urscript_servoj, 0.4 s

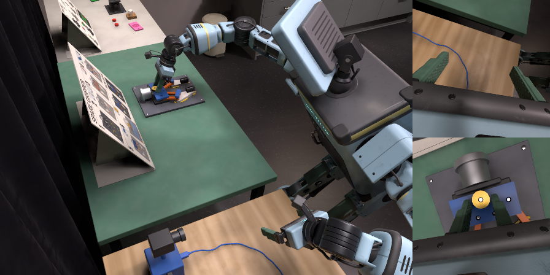R joints 138 61 -115 70 -78 59 1, 649 -512 62, 42 5 -91, 10 -100 -1, 36. L joints 66 88 -20 121 127 -71 136, 414 307 160, 18 -68 -71, -97 -26 0, 110. Torso joints 353. Base. Camera 740 711 938, -18 -69 -70, -97 24 1
servoj([2.4157, 1.0583, -2.0116, 1.2178, -1.3691, 1.0298, 0.0211]) # right
rq_move(171) # right
servoj([1.1532, 1.5306, -0.3521, 2.1085, 2.2090, -1.2312, 2.3759]) # left
rq_move(0) # left
set_torso([0.353])
set_base([0.000, 0.000, 0.0000])

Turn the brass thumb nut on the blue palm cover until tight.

servoj([2.2995, 1.0180, -1.8684, 0.9859, -1.1300, 1.1643, -0.6783]) # right
servoj([1.1527, 1.5317, -0.3523, 2.1088, 2.2097, -1.2304, 2.3752]) # left
set_base([0.000, 0.000, 0.0002])
